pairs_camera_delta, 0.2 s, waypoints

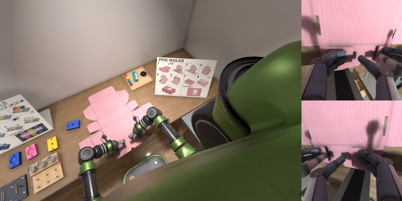R -102 240 874, -31 64 71, 77 -26 58, 30, tips 0 -24 145, 12 22 146, -12 24 147. L -196 295 843, 31 28 91, 77 -63 -7, 29, tips 0 24 145, 12 -22 146, -12 -22 146. Base. Camera 914, 0 -50 -87

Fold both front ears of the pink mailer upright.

R: position x=-1 y=-86 z=-18 rotation rx=-0.3 ry=+0.2 rz=+0.5 grip=+2 thumb thumb_x=+0 thumb_y=+0 thumb_z=+0 index index_x=+0 index_y=+0 index_z=+0 middle middle_x=+0 middle_y=+1 middle_z=+1 | L: position x=-61 y=-51 z=-38 rotation rx=-0.1 ry=+0.3 rz=-0.1 grip=+1 thumb thumb_x=+0 thumb_y=+0 thumb_z=+1 index index_x=+0 index_y=-1 index_z=+0 middle middle_x=+0 middle_y=-1 middle_z=+0 | base forward=+0 left=+0 turn_left=+0.0
